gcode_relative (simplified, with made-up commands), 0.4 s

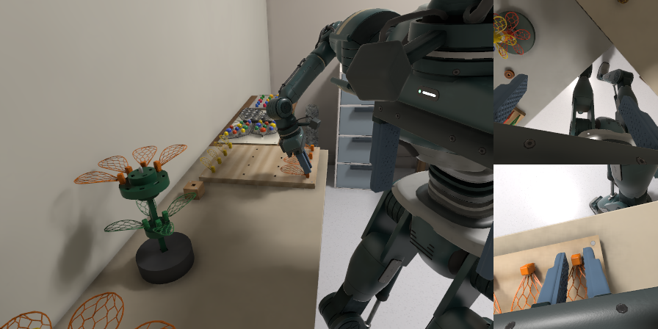R 110 -382 39, -33 21 -92, 53 85 0, 19. L 312 236 345, 0 0 -100, -1 -100 0, 110. Base. Camera 512 404 518, -23 -86 -46, -95 30 -9

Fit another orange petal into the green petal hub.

T1 G91 G1 X-0.3 Y-0.1 Z-6.7 A0.1 B0.0 C-0.5 S8.4
